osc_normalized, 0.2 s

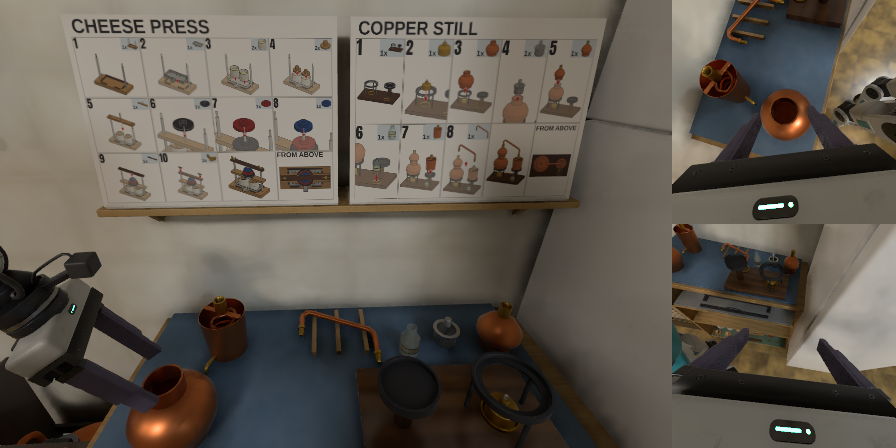R 316 -322 1131, 51 46 -73, 67 -74 0, 128. L 219 471 980, 40 -20 -89, -46 -89 0, 86. Base. Head 37 26. Camera 143 55 1389, 71 54 -44, 60 -80 0

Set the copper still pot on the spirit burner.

[0.000, 0.000, 0.000, 0.000, 0.000, 0.000, -1.00, 0.048, -0.026, -0.101, 0.000, 0.000, 0.000, -0.35, 0.000, 0.000, 0.000, 0.000, 0.000]
